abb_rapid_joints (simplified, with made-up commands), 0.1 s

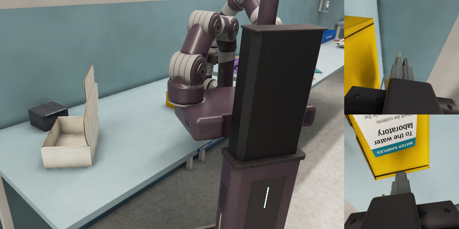R joints -11 51 -16 101 -2 37 -105, 537 -102 142, 12 1 -99, 88 45 11, 0. L joints -51 37 50 89 74 -88 81, 462 30 154, 93 38 -1, 5 -8 100, 4. Torso joints 701. Base. Camera -845 522 601, 87 -27 -42, -29 -96 3
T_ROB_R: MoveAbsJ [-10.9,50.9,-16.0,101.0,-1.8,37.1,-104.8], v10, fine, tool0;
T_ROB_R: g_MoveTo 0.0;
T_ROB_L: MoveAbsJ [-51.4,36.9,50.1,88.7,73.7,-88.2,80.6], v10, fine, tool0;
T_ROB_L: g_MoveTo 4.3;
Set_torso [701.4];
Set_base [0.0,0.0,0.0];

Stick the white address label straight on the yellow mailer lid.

T_ROB_R: MoveAbsJ [-11.7,51.4,-15.8,100.6,-1.6,37.9,-104.1], v40, fine, tool0;
T_ROB_R: g_MoveTo 0.5;
T_ROB_L: MoveAbsJ [-51.5,38.1,50.5,88.0,72.3,-88.5,80.9], v50, fine, tool0;
T_ROB_L: g_MoveTo 0.0;
